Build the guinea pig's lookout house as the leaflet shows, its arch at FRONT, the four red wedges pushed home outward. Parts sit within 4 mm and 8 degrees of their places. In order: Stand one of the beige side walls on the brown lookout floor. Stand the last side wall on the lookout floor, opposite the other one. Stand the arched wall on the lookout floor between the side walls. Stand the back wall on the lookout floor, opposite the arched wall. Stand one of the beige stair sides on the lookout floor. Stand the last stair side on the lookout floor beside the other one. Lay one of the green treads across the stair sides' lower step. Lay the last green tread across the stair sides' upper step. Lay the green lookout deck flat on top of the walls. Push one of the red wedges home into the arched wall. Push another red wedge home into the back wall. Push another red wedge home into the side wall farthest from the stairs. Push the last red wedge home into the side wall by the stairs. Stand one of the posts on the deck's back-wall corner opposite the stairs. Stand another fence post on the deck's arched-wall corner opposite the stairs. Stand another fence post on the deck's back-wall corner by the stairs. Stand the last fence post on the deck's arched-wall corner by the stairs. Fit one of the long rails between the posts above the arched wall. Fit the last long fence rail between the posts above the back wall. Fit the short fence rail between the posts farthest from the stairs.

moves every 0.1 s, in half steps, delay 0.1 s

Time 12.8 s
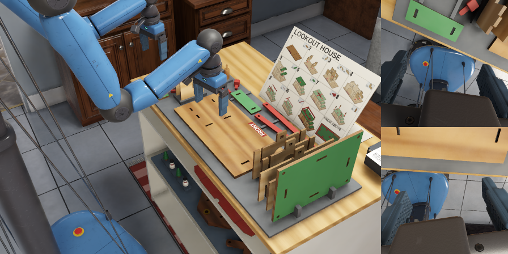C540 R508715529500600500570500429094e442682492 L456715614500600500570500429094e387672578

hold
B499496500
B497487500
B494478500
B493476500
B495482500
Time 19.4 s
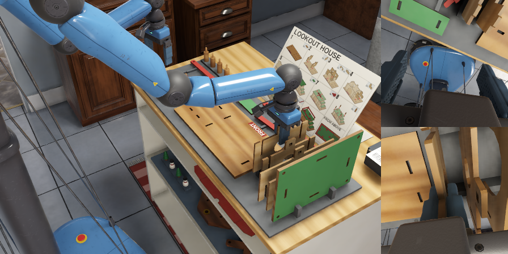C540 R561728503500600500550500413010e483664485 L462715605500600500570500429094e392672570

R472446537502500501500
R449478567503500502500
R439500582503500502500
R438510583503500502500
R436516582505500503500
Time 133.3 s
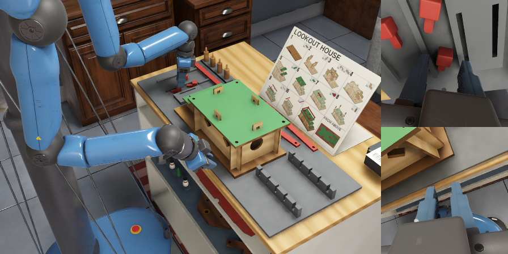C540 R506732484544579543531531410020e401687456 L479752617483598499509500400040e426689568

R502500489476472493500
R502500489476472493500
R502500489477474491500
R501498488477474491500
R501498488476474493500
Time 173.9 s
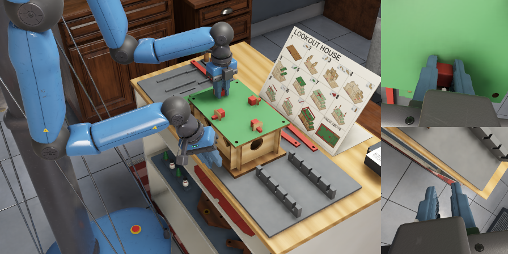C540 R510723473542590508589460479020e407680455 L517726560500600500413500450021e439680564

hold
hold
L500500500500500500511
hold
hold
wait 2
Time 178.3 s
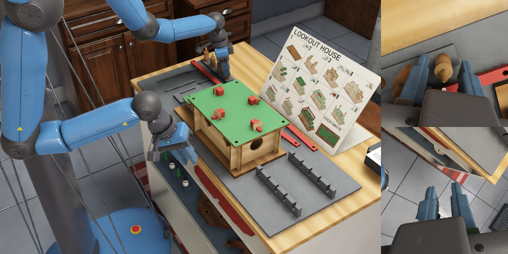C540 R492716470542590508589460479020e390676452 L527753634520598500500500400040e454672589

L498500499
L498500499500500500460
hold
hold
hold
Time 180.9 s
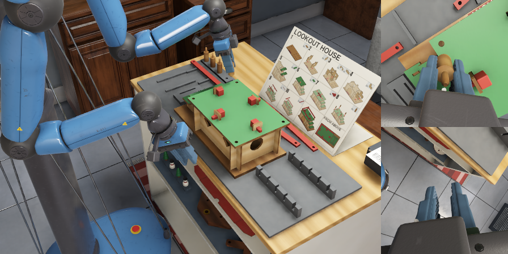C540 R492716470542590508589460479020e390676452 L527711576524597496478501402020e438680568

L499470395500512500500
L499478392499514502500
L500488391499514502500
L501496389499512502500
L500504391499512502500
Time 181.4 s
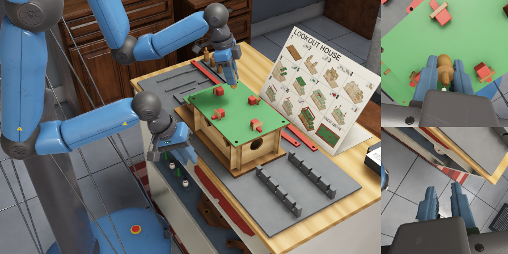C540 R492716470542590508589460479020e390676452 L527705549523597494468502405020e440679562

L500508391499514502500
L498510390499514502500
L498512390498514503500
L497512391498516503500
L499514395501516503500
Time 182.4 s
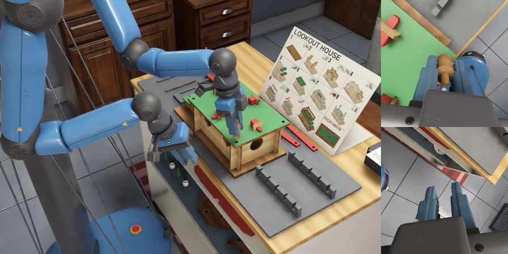C540 R492716470542590508589460479020e390676452 L526717499517598490450500413020e450675547

hold
hold
hold
L500508500
L502516501
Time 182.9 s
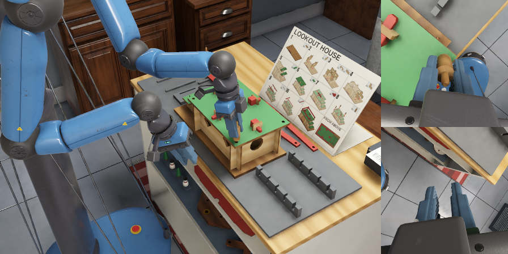C540 R492716470542590508589460479020e390676452 L526718500518598490450500413020e449675548

L501516503
L499514502
hold
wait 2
L500500500500500500511
hold
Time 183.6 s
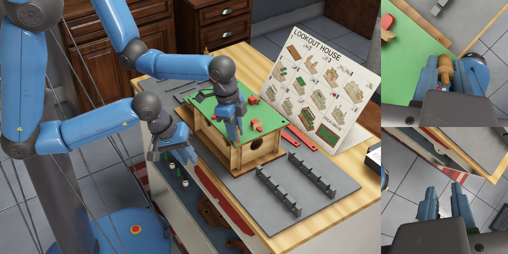C540 R492716470542590508589460479020e390676452 L526722500518598490450500413020e449676548

hold
hold
hold
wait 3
L500482500
L500462500
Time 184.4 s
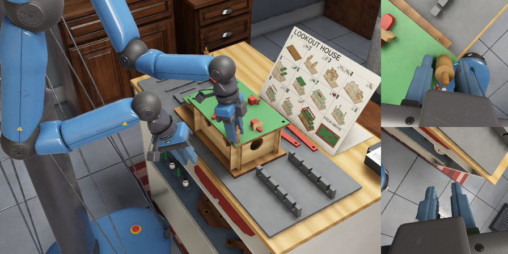C540 R492716470542590508589460479020e390676452 L526722500518598490450500413031e449676548

L500438500
L500420500500500500503
L499408504
L499410519500496500506
L499452555500488500500
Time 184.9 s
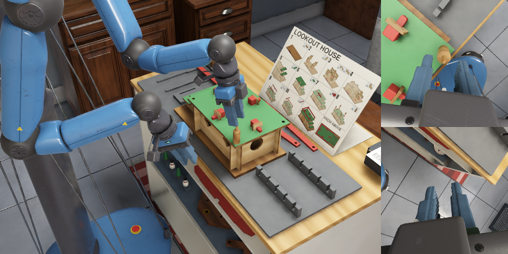C540 R492716470542590508589460479020e390676452 L526704500518598490450500413031e452674546

L496500590502482501508
L495524606502478501500
L496530609500478500500
L497532607500478500500
L496532604500478500500
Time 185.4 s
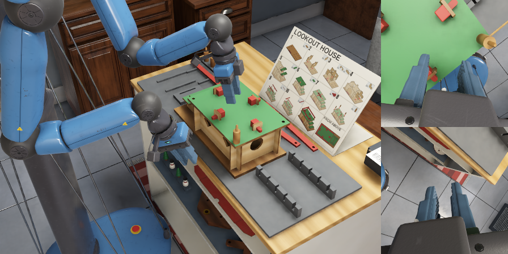C540 R492716470542590508589460479020e390676452 L525701523519598493465500406039e446677555

L496532604500478500500
L496532604502478501500
L495532603503478499500
L494532605501480498500
L495530606500480500500
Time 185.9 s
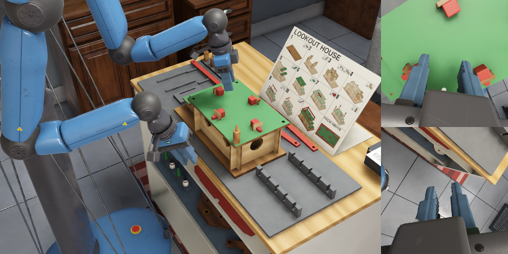C540 R492716470542590508589460479020e390676452 L524711553520598497486500401039e437680563

L496530604502478501500
L496532604503478499500
L496532604503478499500
L496530604502478501500
L495530606500478500500
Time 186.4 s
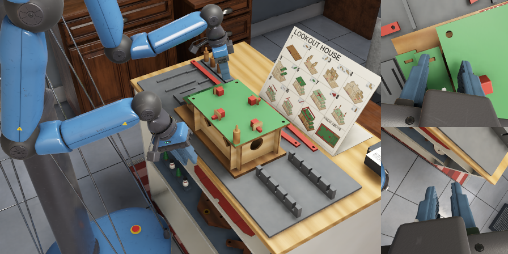C540 R492716470542590508589460479020e390676452 L523719582521598501506500400039e434680567

L497532607501478498500
L497532607503478499500
L495530606502478501500
L496530604502478501500
L496530604503478499500
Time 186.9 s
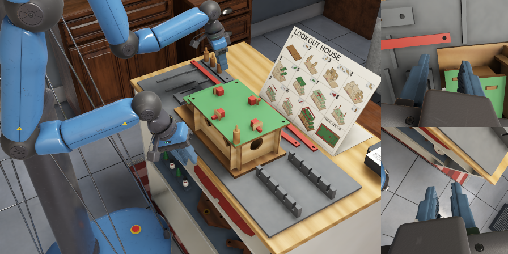C540 R492716470542590508589460479020e390676452 L521727609520598505525500403039e439679573

L498530605501478498500
L497528603500480500500
L496526597502482501500
L498520574503484499500
L500512546501490498500
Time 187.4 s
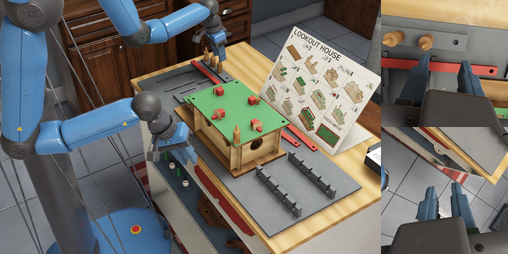C540 R492716470542590508589460479020e390676452 L520737640518598509545500411039e447675585

L500504522
L501500506502498501500
hold
hold
L501516498
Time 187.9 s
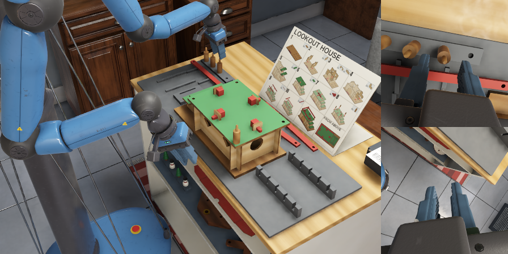C540 R492716470542590508589460479020e390676452 L520739647518598510550500413039e449674588

L501536498
L500552500
L500562500
L500552500
L500532500
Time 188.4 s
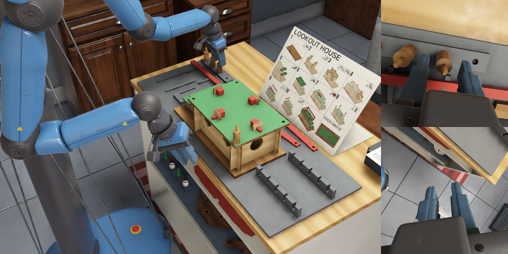C540 R492716470542590508589460479020e390676452 L520748647517598510550500413039e451673590

L500514500
L498504499
hold
L498500499500500500460
hold
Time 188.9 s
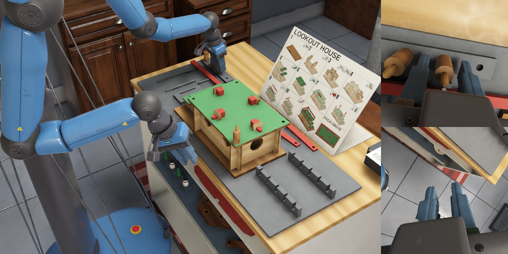C540 R492716470542590508589460479020e390676452 L520754646518598510550500413039e452672591

hold
hold
hold
hold
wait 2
L500484500
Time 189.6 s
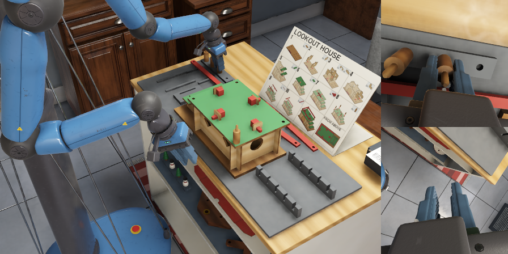C540 R492716470542590508589460479020e390676452 L520754646518598510550500413020e452672591

L502466497
L506448485500502500500
L513438467500504500500
L524448441500508500500
L533460416500510500500
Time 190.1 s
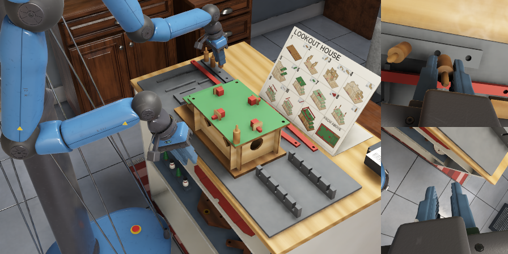C540 R492716470542590508589460479020e390676452 L521744643518598510549500413020e449674587

L537468407500510500500
L537468407500510500500
L536468408498510499500
L536466408498512499500
L536468408497512501500
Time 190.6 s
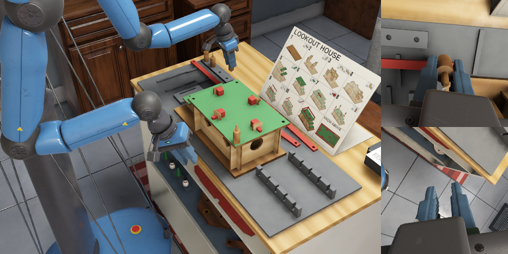C540 R492716470542590508589460479020e390676452 L531734618519598509540501408020e448676578

L536468408499510502500
L536466408500510500500
L537466407498512499500
L537468407498512499500
L536466408500510500500
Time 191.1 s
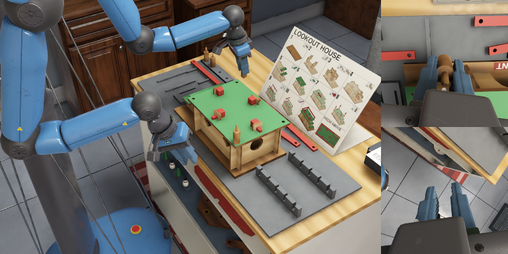C540 R492716470542590508589460479020e390676452 L541725592520598507530501405020e452676571

L536466408499510502500
L536468408497510501500
L536468408498510499500
L535468407500512500500
L535470407500512500500
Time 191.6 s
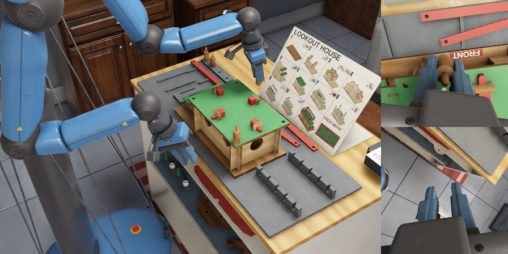C540 R492716470542590508589460479020e390676452 L551716569520598505522500402020e461672564

L534472405498512499500
L532480403498512499500
L528488403500514500500
L528494400500516500500
L525502403498518499500
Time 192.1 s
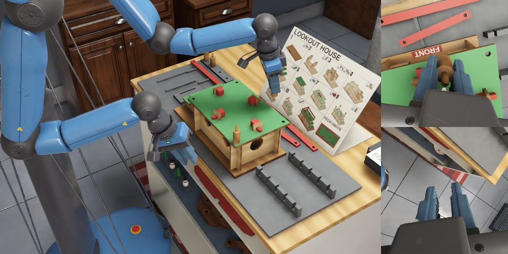C540 R492716470542590508589460479020e390676452 L560710542520598503510501400020e472666554

L518520428
L510538454
L505540479
L502530497
L499516502500502500500
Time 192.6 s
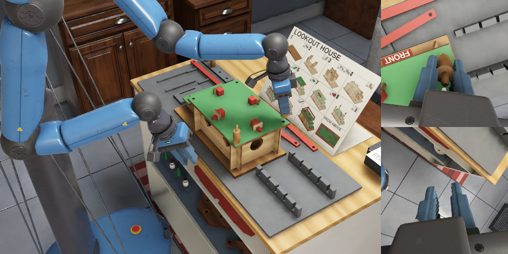C540 R492716470542590508589460479020e390676452 L565716522521598500500500400020e477660547

L499504502
hold
hold
L500508500
L499516502
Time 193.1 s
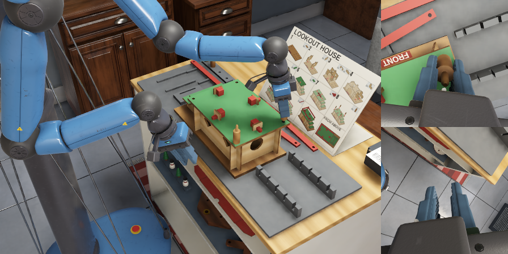C540 R492716470542590508589460479020e390676452 L565718522521598500500500400020e477660547

L499516502
L499514502
L500508500
hold
hold
